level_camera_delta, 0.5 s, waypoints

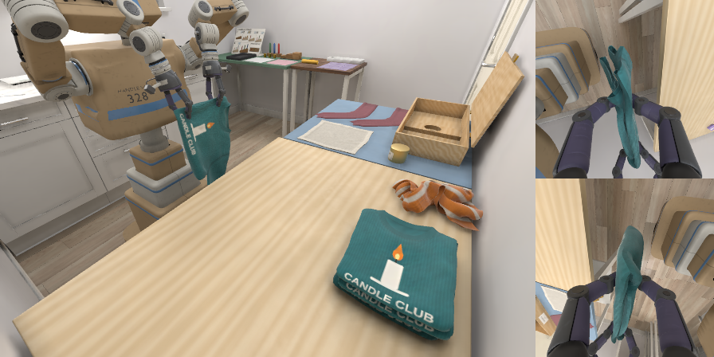R -286 301 817, 27 96 3, -85 23 48, 3, tips 0 -11 144, 0 8 144. L -200 300 942, 6 96 -27, 74 -23 -63, 3, tips 0 9 143, 0 -10 144. Base. Camera 468, -1 57 82, 100 1 0

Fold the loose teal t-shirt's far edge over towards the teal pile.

R498502501500500500497t500521488i500469481 L499501501500500500497t500481489i500532480 B500500500
